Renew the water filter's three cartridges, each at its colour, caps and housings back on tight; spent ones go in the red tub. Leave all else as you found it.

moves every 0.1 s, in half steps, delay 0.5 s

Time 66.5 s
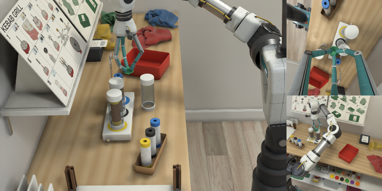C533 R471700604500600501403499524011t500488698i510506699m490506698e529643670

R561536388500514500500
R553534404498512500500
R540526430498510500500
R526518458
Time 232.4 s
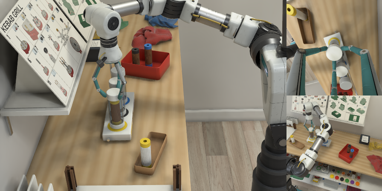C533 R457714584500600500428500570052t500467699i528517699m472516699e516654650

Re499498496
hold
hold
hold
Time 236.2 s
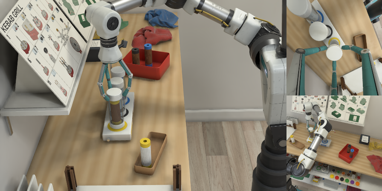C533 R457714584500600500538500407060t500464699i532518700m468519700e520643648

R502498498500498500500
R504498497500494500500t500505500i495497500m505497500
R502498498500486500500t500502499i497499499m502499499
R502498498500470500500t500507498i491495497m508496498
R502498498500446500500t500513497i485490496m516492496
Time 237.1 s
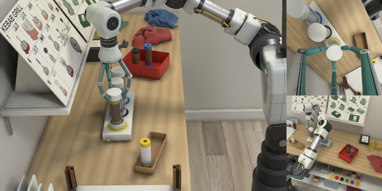C533 R457714584500600500536500407055t500466700i529517700m471516700e520643648

R504496497500364500500
R502496498500364502500
R502496498500362502500
R502496498500362500500e494514501
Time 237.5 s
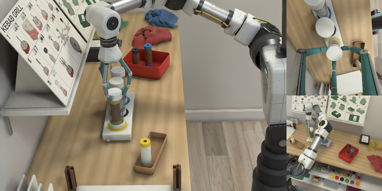C533 R457714584500600500571500429052t500468699i528517699m472516699e520645648

R502496498502362500500
R502496498502364500500
R502496498500364500500
R502496498500364500500i483486495m519491495
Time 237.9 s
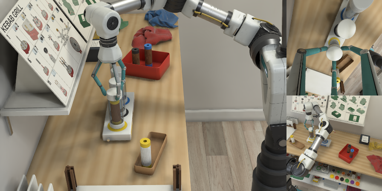C533 R457714584500600500600500499052t500468699i528517699m472516699e518648649

R502496498500362500500
R502496498500362500500
R502496498500362500500
R502496498500364500500
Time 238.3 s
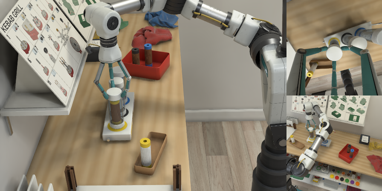C533 R457714584500600500571500571052t500468699i528517700m472516699e517650649

R502498498500364500500e496512501
R502496498500362500500
R502496498500362500500
R502496498500362500500
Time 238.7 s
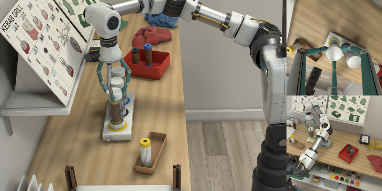C533 R457714584500600500499500600052t500468699i528517699m472516699e516653650

R501496496500364500500
R501496496500364500500
R503496495500386500500
R503498495500428500500
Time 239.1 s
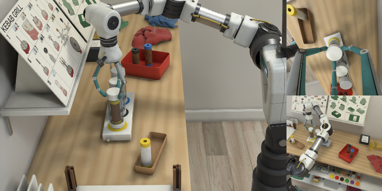C533 R457714584500600500428500569052t500468699i528516699m472516699e516655650

hold
hold
hold
hold
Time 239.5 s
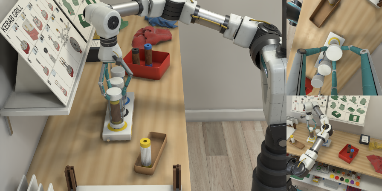C533 R457714584500600500400500498052t500467699i528516699m473516699e515657650

Rt500510498i487490497m514493497
R502498498500504500500t500504499i496496499m505498499
R502498498500514500500t500499500i501500500m499500500
R504498497500530500500t500499500i501501500m499501500
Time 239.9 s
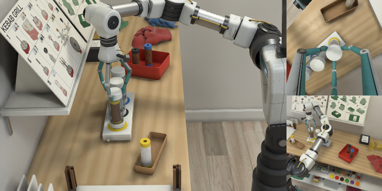C533 R457714584500600500406500467052t500468699i528516699m473516699e515658650

R504498497500562500500t500499500i501501500m498501500
R504498497500596500500t500498500i502501500m498501500
R502496498500620500500i502501500e506484499
R502496498500630500500t500499500
R502496498500632502500m499500500
R502498498500632500500
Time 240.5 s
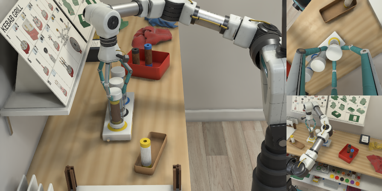C533 R457714584500600500404500473056t500466699i530517700m471517699e515658650

R502498498500632500500t500499500
R502498500500634500500
R502498498500634500500
R504498497500632500500e504488497
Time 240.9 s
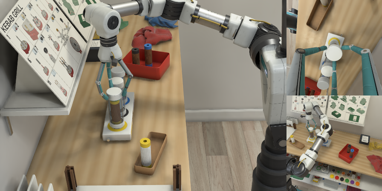C533 R457714584500600500406500533060t500464699i532518700m469518699e515655650

R504498497500632500500
R502498498500632500500
R502498498500634500500
R502498498500634500500
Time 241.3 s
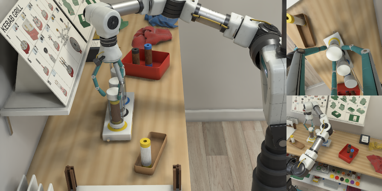C533 R457714584500600500455500589060t500463699i532518700m469518699e516654650

R502498498500634500500
R504496497500632500500e505482495
R504498497502632500500
R504498497502632500500
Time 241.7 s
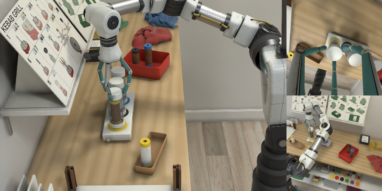C533 R457714584500600500530500595060t500463699i532518700m469518699e517651650

R502498498500632502500
R500498498500632502500
R502498500500634500500
R504498497500634500500
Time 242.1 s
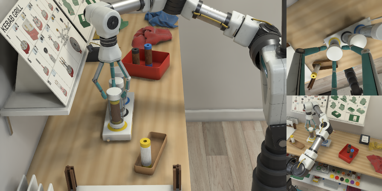C533 R457714584500600500588500547060t500463699i532518700m469518699e518649650

R504498497500634500500e507482491
R502498498500626500500
R504498497500590500500
hold
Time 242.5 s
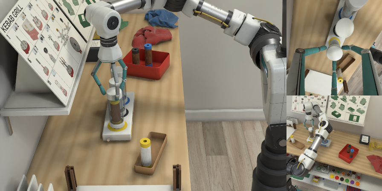C533 R457714584500600500596500473060t500463699i532518700m469518699e519646649

hold
hold
hold
hold
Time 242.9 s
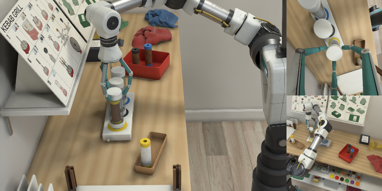C533 R457714584500600500550500413060t500463699i532518700m469518699e520643648

Rt500504500i495498500m504498500
R502496498500498500500
R502496498500490500500t500504500i495498500m504498500
R502498498500480500500t500502500i497498499m503498499
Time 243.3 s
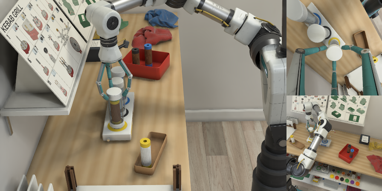C533 R457714584500600500531500405060t500463699i532518700m469518699e521642647

R502498498500456500500t500507498i490493497m510494497
R502498498500432500500t500512497i484489495m517491495
R502496498500404500500t500514497i482488495m518491495
R502496498500382500500
R502496498500368502500
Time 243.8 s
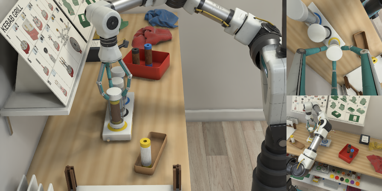C533 R457714584500600500534500406055t500466699i529517700m471517700e521642647

R504496497500362502500
R504496497500362502500e492516503
R502496498500362500500
R502496498502362500500
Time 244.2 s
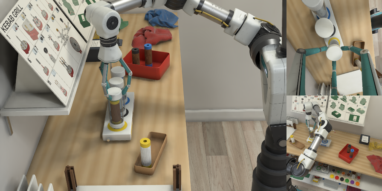C533 R457714584500600500569500427052t500467699i528517699m472516699e520644648

R502496498500360500500
R502496498500360500500
R502496498500360500500
R502496498500362500500i483487495m518492496e494514501
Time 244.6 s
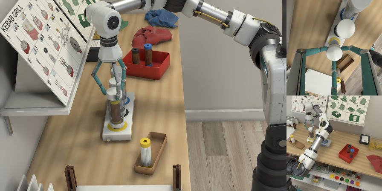C533 R457714584500600500600500497052t500468699i528517699m472516699e519647649

R502496498500362500500
R504496497500362500500
R504496497500360500500
R502496498500360500500
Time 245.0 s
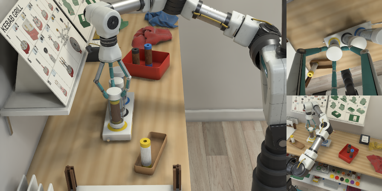C533 R457714584500600500571500570052t500468699i528517699m472516699e518650650

R502496498500360500500
R502496498500362500500
R502496498500362500500e498508500
R502496498500362500500
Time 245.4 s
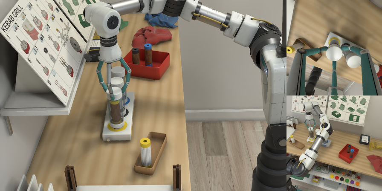C533 R457713584500600500499500600052t500468699i528517699m473516699e517652650

R502496498500360500500
R503496495500360500500
R504496497500368500500
R504494497500406500500
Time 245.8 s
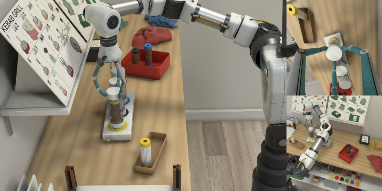C533 R457713584500600500427500568052t500468699i528517699m472516699e516655650

R502492498500448500500
hold
hold
hold
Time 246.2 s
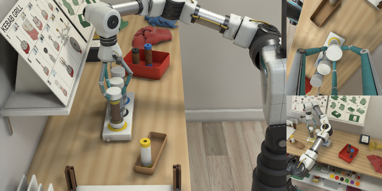C533 R457713584500600500400500495052t500467699i529516699m473517699e515656650

hold
R504472497i482489495m516490496
R504446497
R504420497500506500500
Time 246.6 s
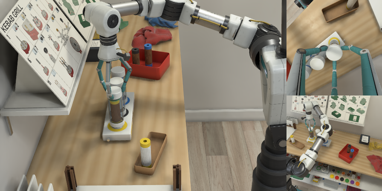C533 R457712584500600500407500464052t500467699i529516699m473517699e515657650

R504410497500510500500
R504404497500512500500
R503400495502512502500
R504396497502512502500
R506396497502514502500
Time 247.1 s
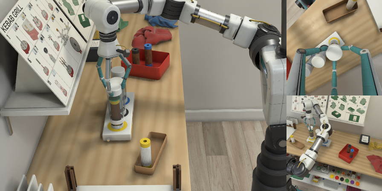C533 R457708584500600500407500464052t500467699i528516699m473516699e515655649

R518410501500514500500
R537430505500514500500e521462503
R570456512500512500500e533460550
R600482520500512500500e544458585
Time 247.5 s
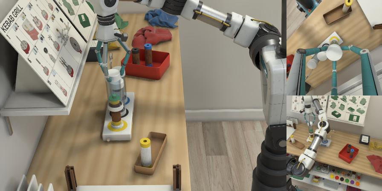C533 R457692584500600500405500470052t500467699i528516699m473516699e517648645

R614518522500512500500e547472602
R610552521500514500500e541494603
R587586516500514498500e523522588
R564608509500514498500e508540574
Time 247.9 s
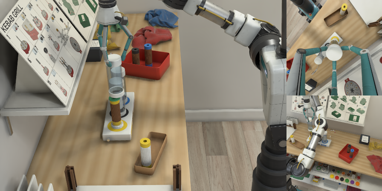C533 R460678585500600500403500478052t500467699i528516699m473516699e520641640

R543622506499514496500e498548557
R531628502500512498500
R520630501500508498500
R512626498
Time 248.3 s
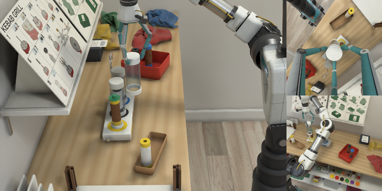C533 R477681589498600501401499485052t500467699i528516699m473516699e527635656

R506612497
R502590498e488542516
R502562498e494528513
R504540497e497518510
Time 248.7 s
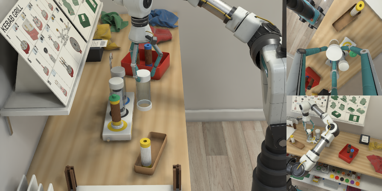C533 R485702591499600501400499493052t500467699i528516699m473516699e528641666

R504522497
hold
hold
hold
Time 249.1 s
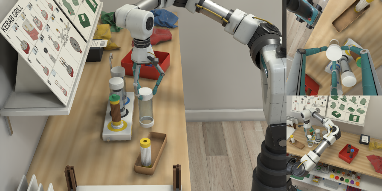C533 R485721591500600501400500494052t500467699i528516699m473516699e525650670

Rt500506499i491494498m508495498
Rt500499500i500500501m500500501
Ri501501500m499501500
R502498498t500499500i501501500m499501500
Rt500499500i501501500m499501500
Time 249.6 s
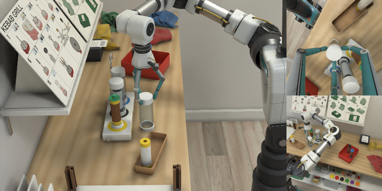C533 R486725591500600500400500494052t500467699i528516699m473516699e525652670

Rt500498500i502501500m498501500
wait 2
R502490498m499501500
R502474498
R502462498m499500500
R502456498t500499501m499500500
R504464497
hold
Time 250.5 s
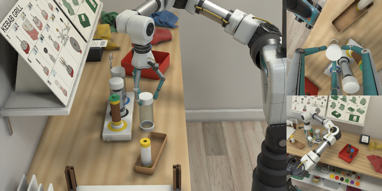C533 R485725591500600500400500494060t500464699i532518700m469518700e525652670

R502488498
R502494498
hold
hold
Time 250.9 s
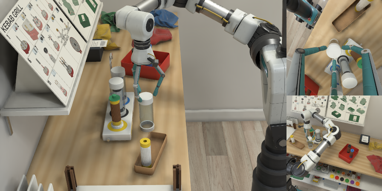C533 R485720591500600500400500494061t500463699i532518700m468518700e525650670

R495482497t500503500i497498500m502498500
R483466494t500509500i492496500m507496500
R454450486t500513500i489494500m511494500
R424444480t500513500i489494500m511494500e483484450
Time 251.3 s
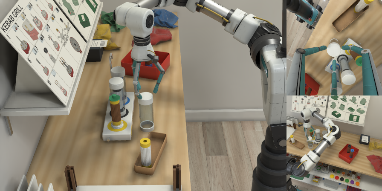C533 R485717591500600500400500494062t500462700i532518700m468519700e526649670

R397450474500498500500t500502499i497498499m502499499e471490427
R387466472t500507498i491495498m508495498e466500418
R393498475t500503500i497498500m504498500e463516422
R410530478t500505499i495497499m505497499
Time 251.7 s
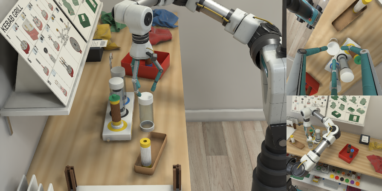C533 R484714591500600500400500493049t500469700i527516700m473516700e526649669

R441546486t500499501i502501501m499501501
R473548492t500499501m499500501
R492536497t500499501i502501501
R502524500
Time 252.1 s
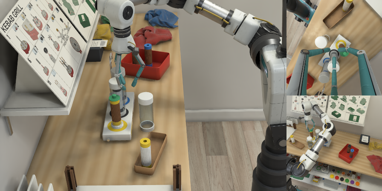C533 R467707586501600500400501493027t500480698i516510699m483510698e522647658

R504512499
hold
hold
hold
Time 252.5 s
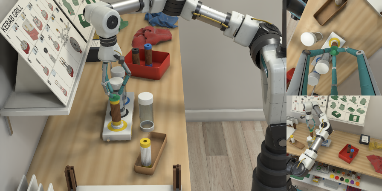C533 R457714584501600500400501493026t500480700i517510699m483510699e517651649

hold
Rt500505500i496497500m504498500
hold
Rt500501500i496498500m504498500
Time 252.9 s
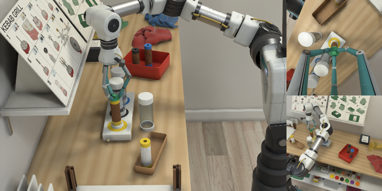C533 R457716584500600500400500493026t500480700i517510699m483509699e517652650

Ri496498500m504498500
Rt500505498i496498498m504498498
Rt500509497i492496497m509496497
R501496496t500510497i491495496m509495496
R502486498t500507498i493496497m507496497
R502476498i491496497m508496497
R504466497t500505499i490496497m510496497
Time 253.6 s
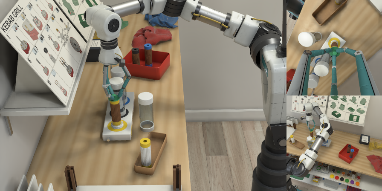C533 R457716584500600500400500493018t500483700i512507699m487507699e517652650

R507464489t500506498i488495496m512495496
R513462478
R527466452t500506498
R545474421
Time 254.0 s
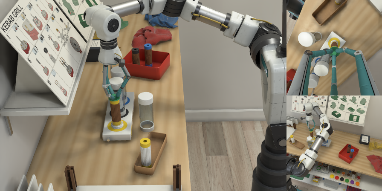C533 R457716584500600500400500493012t500489698i511505698m489506698e517652650

R558486395m512495495
R564498382e493490438
R568506379500498500500e495490436
R568512379e494494430
